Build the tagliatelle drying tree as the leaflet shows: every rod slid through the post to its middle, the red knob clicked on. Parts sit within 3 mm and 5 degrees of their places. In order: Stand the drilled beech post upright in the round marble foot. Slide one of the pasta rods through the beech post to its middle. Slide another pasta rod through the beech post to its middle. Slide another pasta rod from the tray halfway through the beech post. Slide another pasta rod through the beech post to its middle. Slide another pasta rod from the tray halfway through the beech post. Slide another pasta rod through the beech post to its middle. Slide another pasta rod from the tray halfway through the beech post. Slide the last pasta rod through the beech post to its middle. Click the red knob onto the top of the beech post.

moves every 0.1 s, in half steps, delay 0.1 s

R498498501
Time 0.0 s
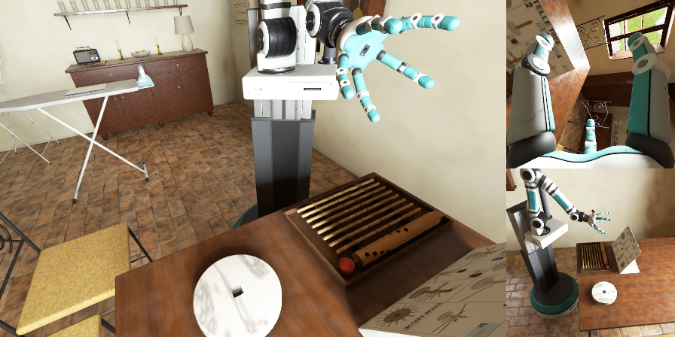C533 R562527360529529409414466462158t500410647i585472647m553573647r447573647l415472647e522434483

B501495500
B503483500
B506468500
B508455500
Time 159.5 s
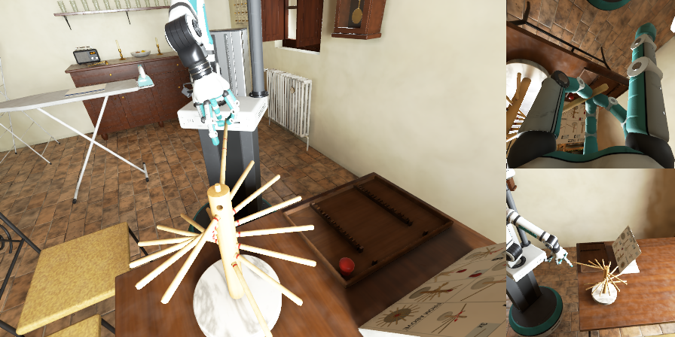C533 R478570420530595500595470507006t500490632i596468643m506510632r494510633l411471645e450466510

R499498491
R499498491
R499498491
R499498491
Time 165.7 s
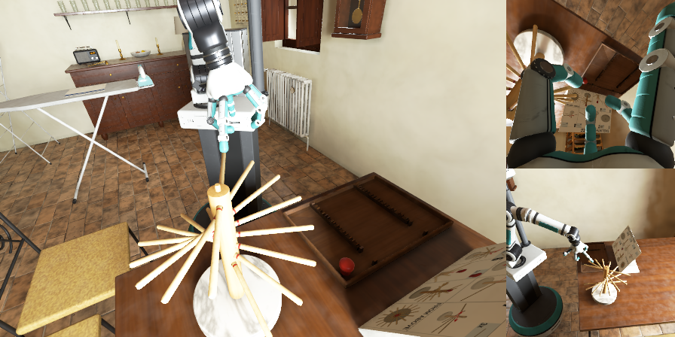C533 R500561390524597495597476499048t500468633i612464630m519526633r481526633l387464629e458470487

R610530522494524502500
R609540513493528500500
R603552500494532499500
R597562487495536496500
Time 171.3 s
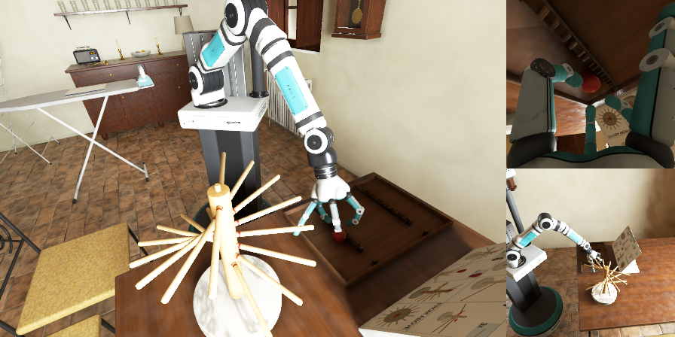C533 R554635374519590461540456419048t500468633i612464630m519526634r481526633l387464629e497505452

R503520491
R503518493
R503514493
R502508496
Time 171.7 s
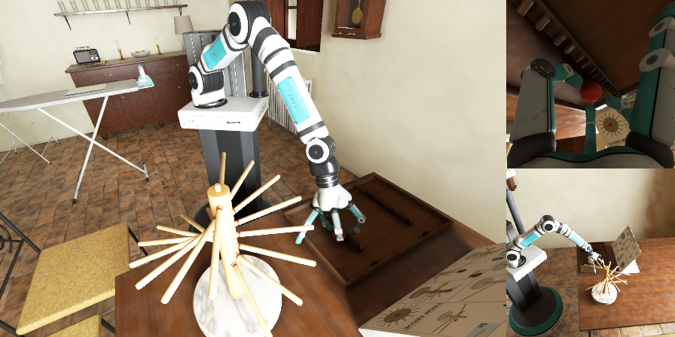C533 R555640372519590461540457419048t500468633i612464630m519526634r481526633l387464629e498509450

hold
hold
Rt500502500i501500499m499499499r501499500
Rt500505500m497497499r503496500
hold
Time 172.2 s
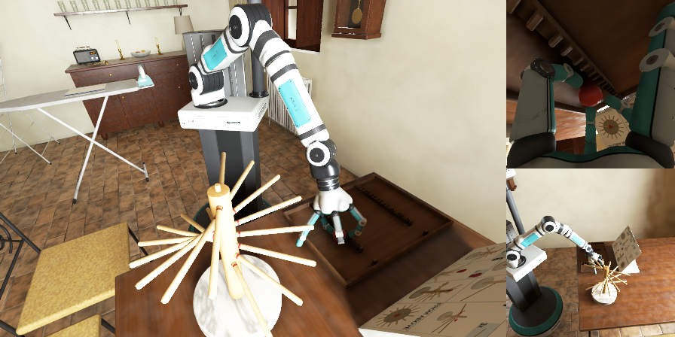C533 R555641371520590461540456419047t500469633i612464630m519526633r482525633l387464629e499510450

Rm497496500r503496500
Rm497496500r503496500
Rt500504500m497496500r503496500
Rt500506500m497496500r503495500
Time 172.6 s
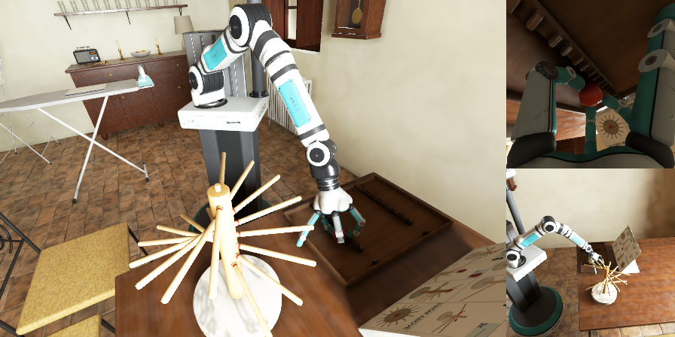C533 R555641371520590461540456419037t500473633i611464631m515521633r485521633l387464629e499510450

Rm497496500r503495500
Rt500500499m500499499r501499499
Rt500506495i500500499m496495495r504495495l503501503
Rt500512491i498501502m493490492r507490491l505501504
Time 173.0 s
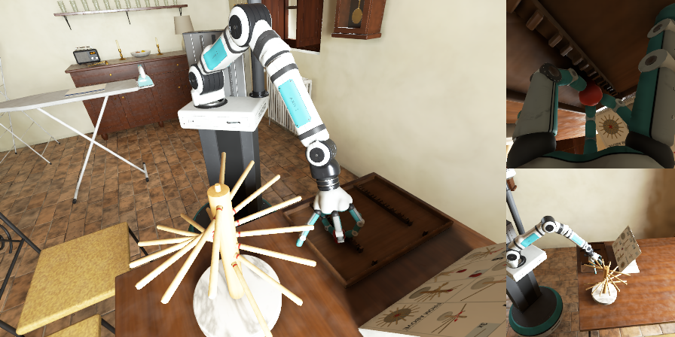C533 R555641371520590461540456419032t500475633i611464631m514519633r487518634l387464629e499510450

Rt500516488i495501504m491488490r509487489l506502505
Rt500515489i494502505r509488490l506502505
R498488504t500516489i494502505r509489491l506502505
R499476503i494502504m492489492l506502505
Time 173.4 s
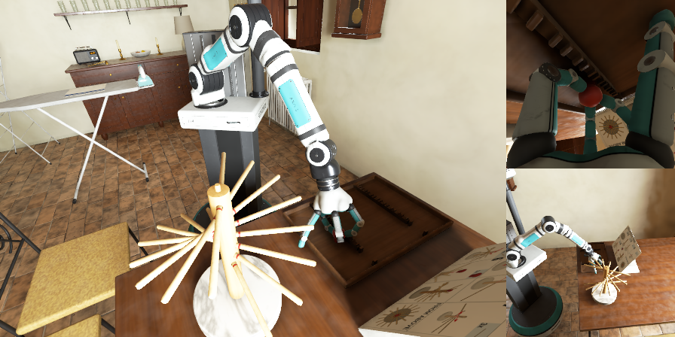C533 R555641371520590461540456419028t500477632i605466636m513518631r487517631l394465635e498509450

R499466503r509489492l506502504
R502462503l506502504
R510458508i495501503l506502504
R517454511i494502504l507502504
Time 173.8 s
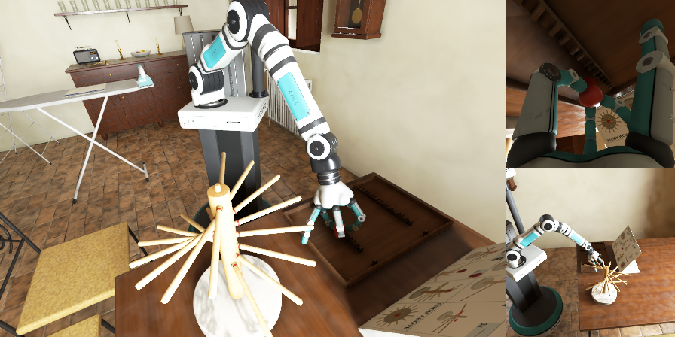C533 R556634372520590461540456419028t500477632i600468640m513518631r487517631l401468640e497505453

R518456512i494502504l507502504
R515464512
R507478507l505502502
R502490503
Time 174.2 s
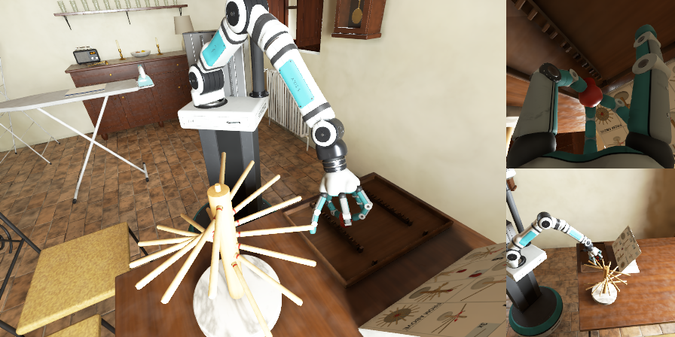C533 R559626374520590461540456419028t500477632i594470644m513518631r487517631l408470644e497501456

hold
hold
R498478501
R498454501
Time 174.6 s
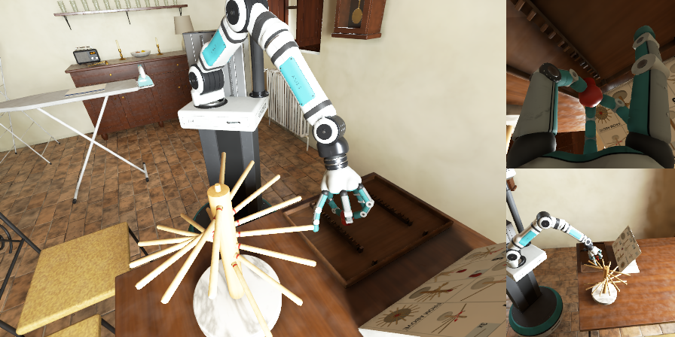C533 R559626374519590461540456419028t500477632i593470644m513518631r487517631l411471645e496501456

R498432504
R498420504
R498406501
R498396501
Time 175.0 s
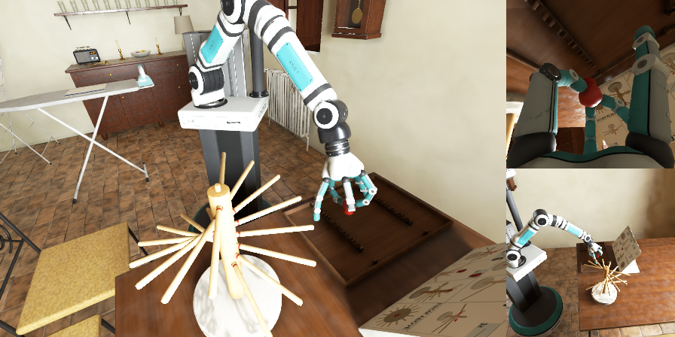C533 R559611374520590461540456420028t500477632i593470644m513518631r487517631l411471645e492493462

R498392501
R499392503
R498392501
R498392501
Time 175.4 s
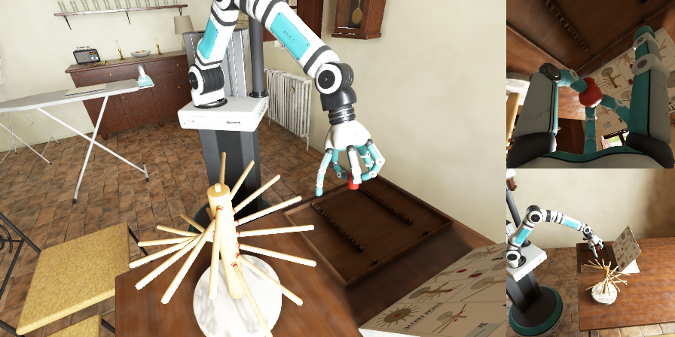C533 R559588374520590461540456420028t500477632i593470644m513518631r487517631l411471645e486485468

R494394499
R489394498
R477396491
R465404482
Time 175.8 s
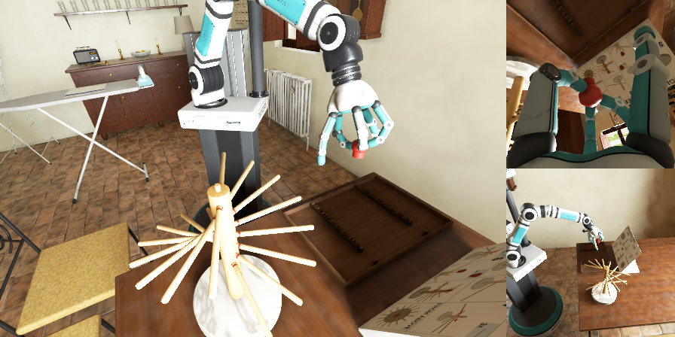C533 R558566373520590461540456420028t500477632i593470644m513518631r487517631l411471645e481480473

R446418473t500516488m492489493r509489492
R431432464
R418452458
R413470454
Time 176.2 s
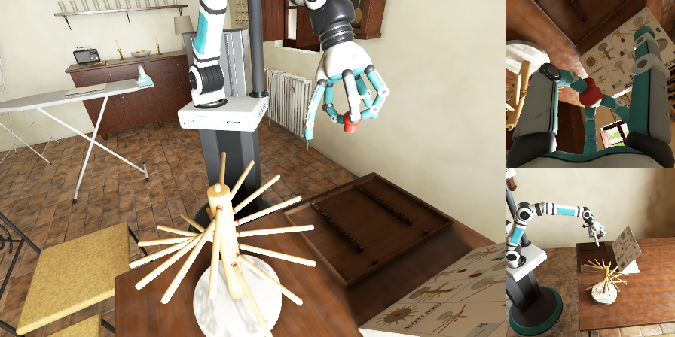C533 R546549366520590461540456419029t500477632i593470644m513518632r487517632l411471645e474477474

R409486452
R406496451
R406500451
R407502453
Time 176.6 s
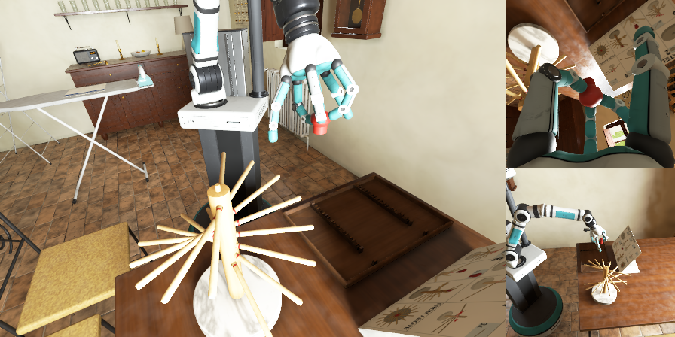C533 R526547355520590461540456419028t500477632i593470644m513518632r487517632l411471645e468477470

R407504453
R406504451
R407502453
R410502454
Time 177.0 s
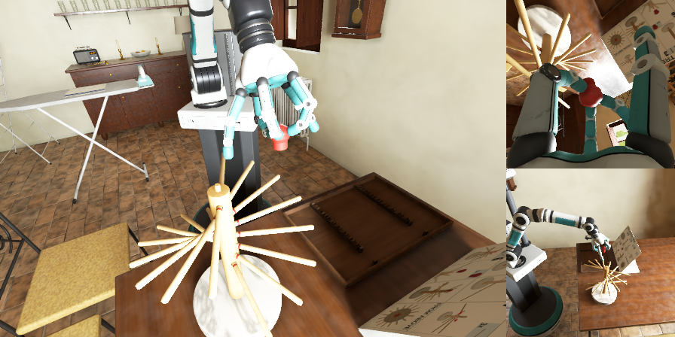C533 R506548344520590461540456419029t500477632i593470644m513518632r487517632l411471645e463479465

R419502460
R429502465
R445504474
R456506481
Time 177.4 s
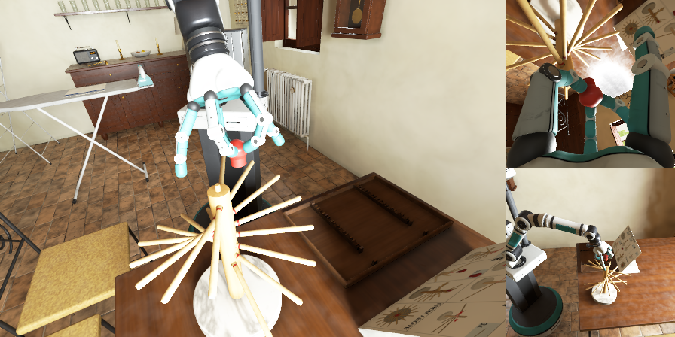C533 R490549335520590461540456419029t500477632i593470644m513518632r487517632l411471645e459482459

R467508486
R476510492
R486506497
R496500501
